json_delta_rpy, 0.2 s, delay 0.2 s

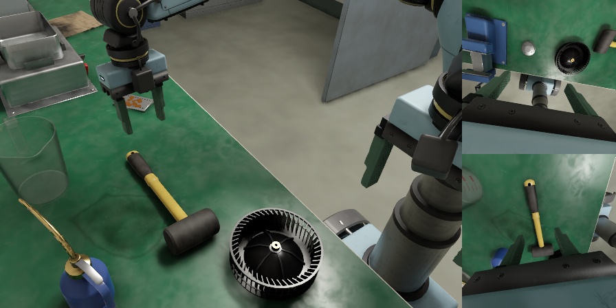R 597 -344 170, -2 12 -99, -99 -12 1, 60. L 464 117 300, 0 0 -100, 0 -100 0, 110. Camera 773 218 605, -41 -61 -67, -84 54 3

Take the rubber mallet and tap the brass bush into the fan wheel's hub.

{"right": {"position": {"x": 0.6, "y": 0.5, "z": -9.2}, "rotation": {"roll": 0.0, "pitch": 0.0, "yaw": -0.5}}}
